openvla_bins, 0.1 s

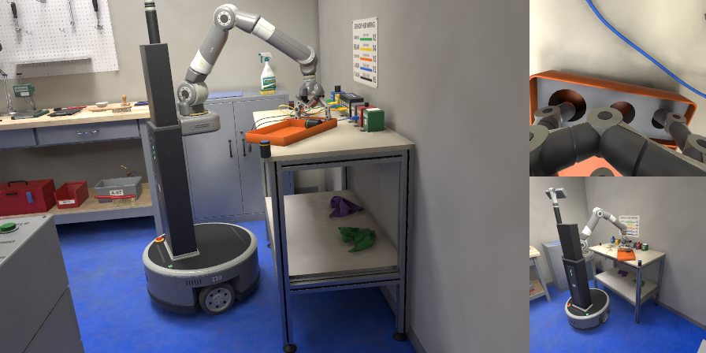R 227 -259 2042, 13 96 26, 85 2 -52, 111, tips 0 -74 173, 30 -49 55, 0 61 178, -30 -50 52. Base. Camera 1274, -8 -95 -30

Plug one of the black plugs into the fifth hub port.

126 128 129 127 114 124 192 128 128 128 128 128 128 128 132 129 128 128 128 128 128 128
